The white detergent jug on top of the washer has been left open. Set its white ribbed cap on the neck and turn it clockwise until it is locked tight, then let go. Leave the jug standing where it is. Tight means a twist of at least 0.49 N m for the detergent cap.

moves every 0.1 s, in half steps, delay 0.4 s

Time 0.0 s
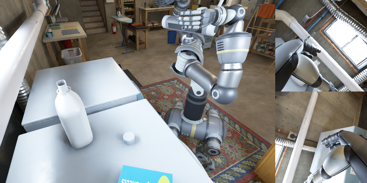C535 R545514555437497422428539557081t513490603i518589604m503590605r489590602l476588586e587565628 L544520404407500538538501593080t513510603i518411604m503411605r489410602l476412586e593595381

hold
L495508496494498495500t500497501i500502501m500501500r500501500l500501500
L487522490482496486500t500492502i500504501m500502500r500503500l500502501
L478536481470496477500t500499500i500501500m500501500
L472546476461496469500t500499500i500501500r500501500l500499500
L468550474456496465500i500501500r500502500l500501501
L466554475453496465500r500501500l500499500e526510508
L466554475455498464500t500499500i500502500m500504500r500503500l500502501e541508511
L468554474455498464500m500501500r500501500l500501500
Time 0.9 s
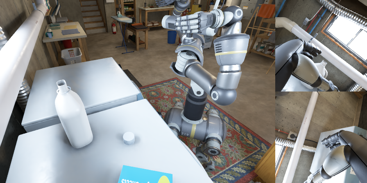C535 R545514555437497422428539557081t513490603i518589604m503590605r489590602l476588586e587565628 L541527400408519534536512592080t513506604i518414605m503412605r490413602l476414587e593596381

L464556475455500464500t500498500i500502500m500503500r500503500l500502501
L462558476455502461500t500497501m500501500l500501501
L464558475457504460500t500491501i500505501m500503500r500502500
L464558475459504459500t500499500i500501500m500502500r500501500
L461560475459504459500t500499500i500501500m500501500
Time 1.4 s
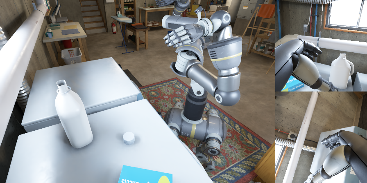C535 R545514555437497422428539557081t513490603i518589604m503590605r489590602l476588586e587565628 L532543393421560514543537582078t513506604i518416605m503414605r490415602l477417588e598599382

L458564474459506459500t500504499i500499500m500502500
L457568473460506457500i500499500
L457570473463506458500
L454574472465508457500
L450580467465508454500
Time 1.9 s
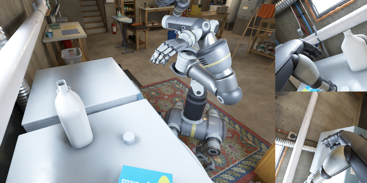C535 R545514555437497422428539557081t513490603i518589604m503590605r489590602l476588586e587565628 L522561385451586486563546562071t513502605i518419605m503416605r490417602l477417589e600598383

L446588465465506454500e478470494
L442596463469506456500e466470491
L441596465473506458500e457470490
L447590467477504462500e450474490
L453580471479502468500e448480491
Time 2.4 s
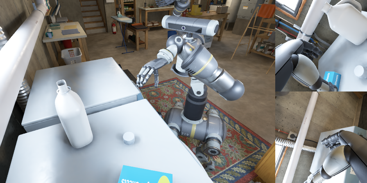C535 R545514555437497422428539557081t513490603i518589604m503590605r489590602l476588586e587565628 L510582375488589457585532542073t513504604i518418605m503418605r490417602l477417588e600592383

L461568475482502473500e450486493
L468554481487502480500
L476540485491502484500
L486524491494502489500
L495510496
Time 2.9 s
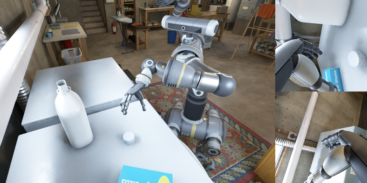C535 R544515555437497422428540557081t513490603i518589604m503590605r489590602l476588586e586565628 L495608364518574436594506534073t513504604i518418605m503418605r490417602l477417588e585584380

hold
hold
L499502498t500498500l500499499
L497520492497500500500t500495500i500504500m500504500r500504500l500501501
L494542485494500499500t500494501i500502500m500501500r500505500l500504502
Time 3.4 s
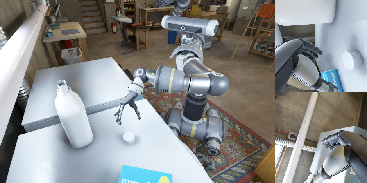C535 R544514555437497422428539557081t513490603i518589604m503590605r489590602l476588586e586565628 L492614362523569432595500532073t513504604i518418605m503418605r490417602l477417588e580583379

L493558480493500498500t500484501i500508501m500505500
L496564481t500499500i500501500m500502500l500501500
L498558487497500500500t500494500i500503500m500502500l500501500
L498548494t500504499i500498499m500501500r500502500l500501501e490510497
L498536497t500498500i500502500m500505500r500505500l499503501
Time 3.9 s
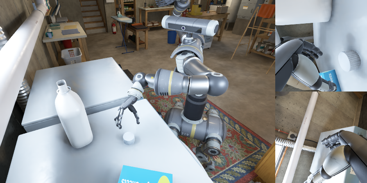C535 R545514555437497422428539557081t513490603i518589604m503590605r489590602l476588586e586565628 L491620360524567430595500532065t513498605i518421605m503420605r490421602l477419589e580583379

L500526497t500498500i500504500r500505500l499505501
L502514499t500496500m500505500r500505500
Li500504500m500505500r500505500l500506500
L500500500t500497500i500504500m500505500r500505500l500505500
Lt500497500i500504500m500505500r500505500l500504500
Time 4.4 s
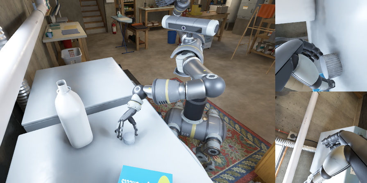C535 R545514555437497422428539557081t513490603i518589604m503590605r489590602l476588586e587565628 L491634357524566429595500533054t513493605i518425606m504426605r490426602l477425592e577584379

Lt500496500i500504500m500505500r500505500l500505500
Lt500501500i500504500m499500500r500505500l500505500
Lt500494500i500502500m500501500r500503500l500502500
Lt501481497i500508499m500504499
Lt502469492i500514498m500508498
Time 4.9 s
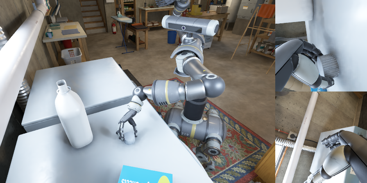C535 R545514555437497422428539557081t513490603i518589604m503590605r489590602l476588586e587565628 L491635357524566429595500533046t513490605i518431606m504432605r490434602l477433592e577584379

Lt503468491i500517497m500510498l500499500
Lt503468490i499521496m501514497r500501500l500501500
Lm501514497r500503500l500503500
L498496501
L488474504
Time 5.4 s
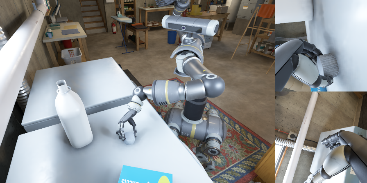C535 R545514555437497422428539557081t513490603i518589604m503590605r489590602l476588586e587565628 L491635357524566429595500532042t513486604i518431606m503431605r490436602l477435592e577584379

L476450508
L467426513
L458406514499498498500e462508499
L455394514e450512500
L452390513e442510503
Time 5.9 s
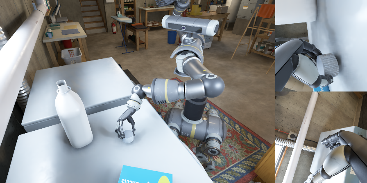C535 R545514555437497422428539557081t513490603i518589604m503590605r489590602l476588586e587565628 L489630357524566429595501533042t513486605i517431605m503432605r490439602l477438592e576584379

L454390512e430510507
L453390511500498500500
L453388508
L454388505498498501500
L452388503498498501500
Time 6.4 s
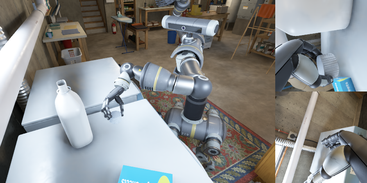C535 R544515555437497422428540557081t513490603i518589604m503590605r489590602l476588586e587565628 L477603361525566429594500533042t513486605i517431605m503432605r490439602l477438592e564586379

L451390502500496500500
L444398502497494500500e375484580
L435408507497494500500
L424430509497492500500
L418464512496492501500
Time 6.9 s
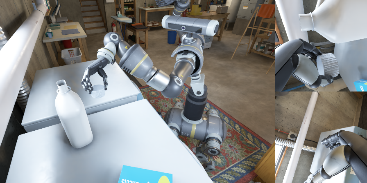C535 R544514555437497422428539557081t513490603i518589604m503590605r489590602l476588586e587565628 L463569363527567430593500536042t513486605i517431605m503432605r490439602l477438592e529590391

L424492512496492501500
L436508508496492501500
L452512506497494502500
L464510505498496501500
L480504503498498501500
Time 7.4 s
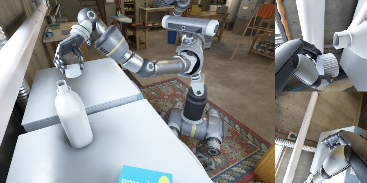C535 R544515555437497422428540557081t513490603i518589604m503590605r489590602l476588586e586565628 L443555366532566433591499542042t513486605i517431605m503432605r490439602l477438592e507576414

hold
Lt501469490
hold
hold
L498504497503500500500
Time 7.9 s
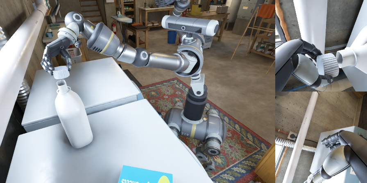C535 R544515555437497422428540557081t513490603i518589604m503590605r489590602l476588586e586565628 L435557367534566433589500546042t513486605i517431605m503432605r490439602l477438592e503570423

L496508495506500501500
L495508496505500504500
L495508496505500504500
L494508495506500501500
L494508495506500501500
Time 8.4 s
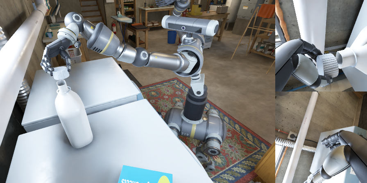C535 R544514555437497422428539557081t513490603i518589604m503590605r489590602l476588586e586565628 L434558366534567434589499545042t512486604i517431605m503432606r490439602l477438592e503569424

L496508498504500502500
L499512498
L500512497
L500510497t503469491i500521496
L505506496
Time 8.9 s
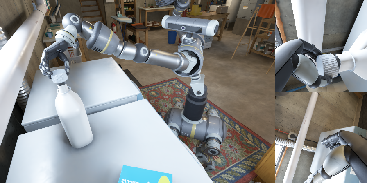C535 R545514555437497422428539557081t513490603i518589604m503590605r489590602l476588586e586565628 L433560366533571437589499545042t512486604i517431605m503432606r490439602l477438592e503565426

L505504494
L504504495
L500506500
L498510501
L498512501t504469490
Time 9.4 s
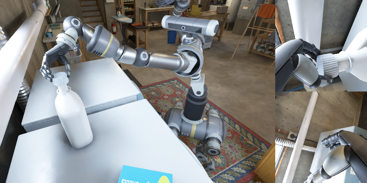C535 R545514555437497422428539557081t513490603i518589604m503590605r489590602l476588586e586565628 L433562365533571438589499546042t512486605i518431605m504432606r490439602l477438592e503570423

L498514501
L497516502
L498518501
L497522500
L496500498502500499500t507469490m500514496
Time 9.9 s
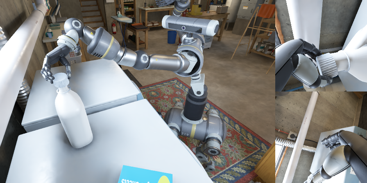C535 R545514555437497422428539557081t513490603i518589604m503590605r489590602l476588586e587565628 L434564365532571437589500545042t511486604i517431605m503432606r490439602l477438592e503573421

Lt506468490i501520497m501513497
hold
hold
hold
hold
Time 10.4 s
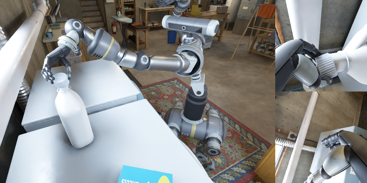C535 R545515555437497422428540557081t513490603i518589604m503590605r489590602l476588586e586565628 L433564365531572437589500545042t512487604i517432605m503432606r490439602l477438592e503574421

hold
hold
hold
hold
Lt503468490
L498504501500500497500
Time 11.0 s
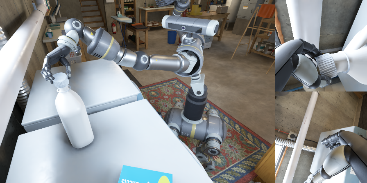C535 R545514555437497422428539557081t513490603i518589604m503590605r489590602l476588586e586565628 L433564365532571438589500545042t511486604i517431605m504432606r490439602l477438592e503573421

L500500500
L500492500
L498486501
L498480501
L498478501
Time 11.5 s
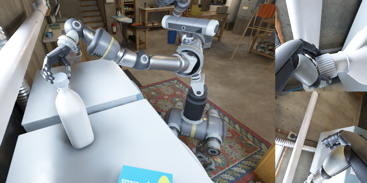C535 R545514555437497422428539557081t513490603i518589604m503590605r489590602l476588586e586565628 L433564365532571438589500545042t509486604i518431605m504431606r490439602l477438592e503572422

L500480500
L501484502
L501490502t506468490e506470518
L500496500
hold
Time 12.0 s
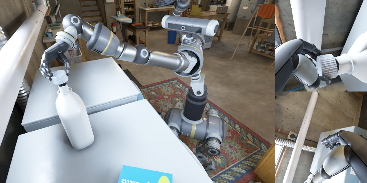C535 R545514555437497422428539557081t513490603i518589604m503590605r489590602l476588586e586565628 L433560365532571438589499545042t509486604i518432605m504431606r490439602l477438592e504563427

hold
hold
hold
hold
L499502498e498510494
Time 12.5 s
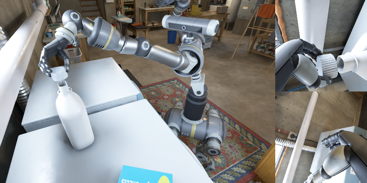C535 R545514555437497422428539557081t513490603i518589604m503590605r489590602l476588586e587565628 L434557365532571438589499545042t510486604i518431605m504432606r490439602l477438592e505559430

L496508498494500499500e492546479
L500512500490500500500e487576460
L504512499488500501500
L507512500490500500500
L504512502493500500500
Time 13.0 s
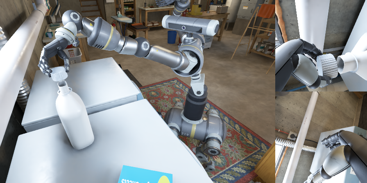C535 R545515555437497422428539557081t513490603i518589604m503590605r489590602l476588586e586565628 L433558365532571437589499545042t510486604i518431605m504432606r490439602l477438592e503563427

L501512502494500499500
L500512500
L502510499499500498500
L502506496
L502504493
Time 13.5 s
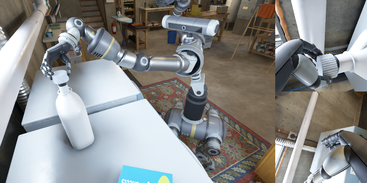C535 R545514555437497422428539557081t513490603i518589604m503590605r489590602l476588586e587565628 L434561365532565431589504545042t510486604i518431605m504432606r490439602l477438592e503576420

L504504495
L502506499503500500500
L500508500505500504500
L500510500506500505500
L500514497508500504500
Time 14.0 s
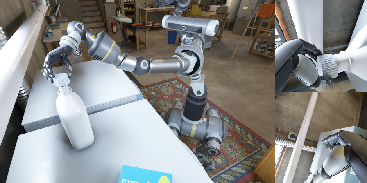C535 R545514555437497422428539557081t513490603i518589604m503590605r489590602l476588586e587565628 L435563364532564430589504545042t510486604i518431605m504432606r490439602l477438592e503579418

L501518494507500502500
L501520494
L498502497500500500500
L500500493502498499500
hold
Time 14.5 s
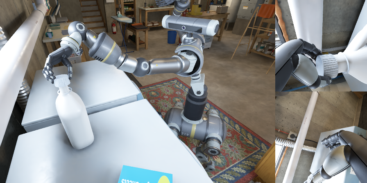C535 R545514555437497422428539557081t513490603i518589604m503590605r489590602l476588586e587565628 L435564364529568433589505544042t510486604i518431605m503432605r490439602l477438592e504580417

hold
hold
hold
L500502500502500499500
L502502499
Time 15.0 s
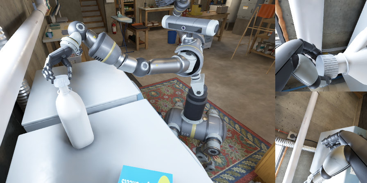C535 R545515555437497422428539557081t513490603i518589604m503590605r489590602l476588586e587565628 L435564364529568433589506545042t510486604i518431605m504432606r490439602l477438592e504580417

L500508500502498499500
L498512501500496500500
L498512501
L500512500
L500512497
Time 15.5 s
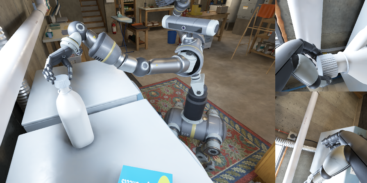C535 R545514555437497422428539557081t513490603i518589604m503590605r489590602l476588586e587565628 L435565364530569434589505545042t511486604i518431605m504432606r490439602l477438592e504580417

L500512497
L500512500
L500512500
L500514497
L499518496
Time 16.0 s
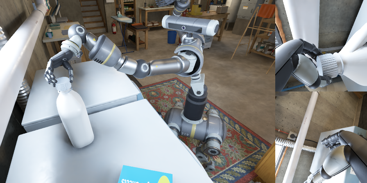C535 R545514555437497422428539557081t513490603i518589604m503590605r489590602l476588586e587565628 L434568364531569434588505547042t511486604i518431605m504432606r490439602l477438592e504583416

L500520493
L499502496502500499500
L498500494t508469491i499521496r500504499
hold
hold
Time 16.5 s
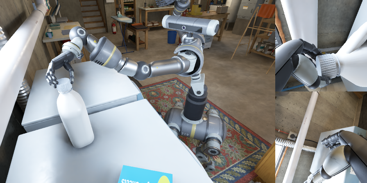C535 R545514555437497422428539557081t513490603i518589604m503590605r489590602l476588586e587565628 L435569365530568434588506546041t508486604i518431605m503431606r490439602l477438592e504585415

Li499520496r500499500
hold
L501508494
L499518496502498499500r500501500
L498528497502500499500
